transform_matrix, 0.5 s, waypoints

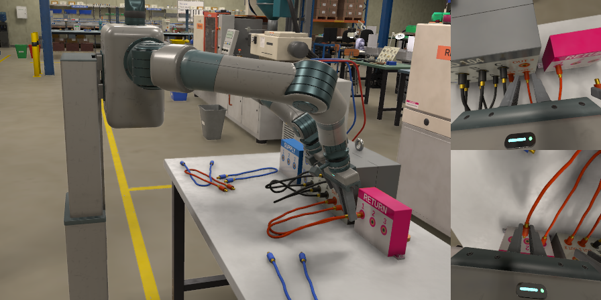R 662 -335 967, 33 0 -94, -1 100 0, 17. L 717 -144 984, 51 0 -86, 1 -100 1, 32. Base. Camera -98 -1466 1544, 29 92 -28, 96 -29 3
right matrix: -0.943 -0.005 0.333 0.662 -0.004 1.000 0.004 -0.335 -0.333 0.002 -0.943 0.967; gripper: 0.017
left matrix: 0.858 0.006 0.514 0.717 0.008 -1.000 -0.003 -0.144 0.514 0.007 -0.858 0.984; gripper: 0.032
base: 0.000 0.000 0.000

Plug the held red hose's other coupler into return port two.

right matrix: -0.940 -0.006 0.340 0.693 -0.004 1.000 0.005 -0.316 -0.340 0.004 -0.940 0.932; gripper: 0.000
left matrix: 0.860 0.006 0.511 0.669 0.007 -1.000 -0.001 -0.107 0.511 0.004 -0.860 1.023
